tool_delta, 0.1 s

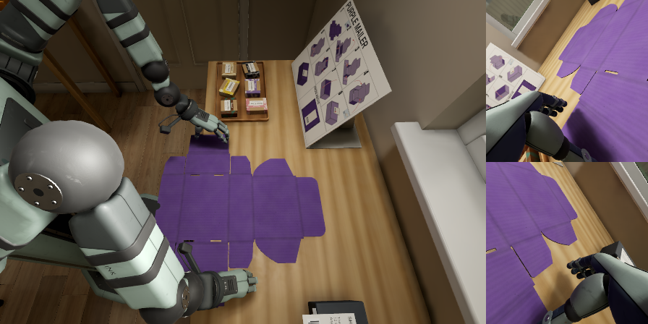R -30 649 22, -11 99 -2, 98 12 17, 81, tips 13 -11 103, 18 89 104, 3 90 105, -11 90 102. L -106 656 444, 5 100 -1, -98 5 17, 81, tips 13 11 103, 18 -89 104, 4 -89 105, -11 -90 102. Base. Camera 1476, 0 88 48, 100 0 0

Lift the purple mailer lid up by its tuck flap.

R509519497498500501500t500500500i500500500m500500500 L503513499514500500500t500500500i500500500m500500500 B500500500
